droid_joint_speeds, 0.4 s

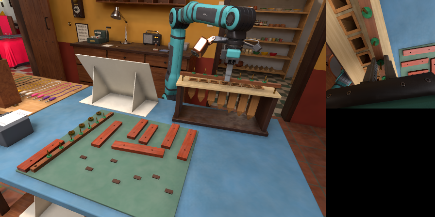R joints -21 -1 95 0 86 126, 608 208 1022, 0 0 -100, 96 -27 0, 17. Base. Camera 1351 -55 1248, -88 -1 -47, -3 100 4

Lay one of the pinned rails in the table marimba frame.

[0.00, 0.00, 0.05, 0.00, -0.05, 0.00, 0.91, 0.000, 0.000, 0.000]
